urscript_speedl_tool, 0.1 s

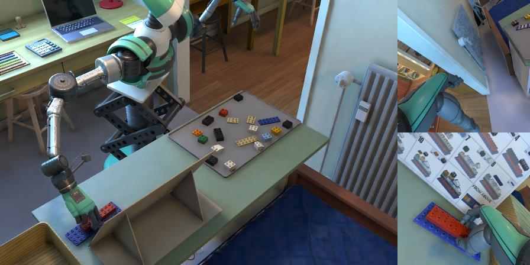R -346 1089 850, 2 100 -1, 75 -2 -66, 26, tips 15 28 124, 23 69 125, 6 69 125, -10 43 56, -22 42 50. L 244 902 1933, 0 100 0, -92 0 38, 96, tips 15 12 123, 21 -106 124, 4 -106 125, -13 -107 122, -28 -104 102. Base. Camera 1115, 1 64 77, 100 -1 0

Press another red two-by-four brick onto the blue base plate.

speedl(in_tool([0.000, 0.000, 0.000, 0.00, 0.00, 0.00]), a=5) # right
rq_move(184) # right
set_thumb([0.000, 0.000, 0.000]) # right
set_index([0.000, 0.000, 0.000]) # right
set_middle([0.000, 0.000, 0.000]) # right
set_ring([0.000, 0.000, 0.000]) # right
set_little([0.000, 0.000, 0.000]) # right
speedl(in_tool([0.000, 0.000, 0.000, 0.00, 0.00, 0.00]), a=5) # left
rq_move(0) # left
set_thumb([0.000, 0.000, 0.000]) # left
set_index([0.000, 0.000, 0.000]) # left
set_middle([0.000, 0.000, 0.000]) # left
set_ring([0.000, 0.000, 0.000]) # left
set_little([0.000, 0.000, 0.000]) # left
set_base([0.000, 0.000, 0.00])
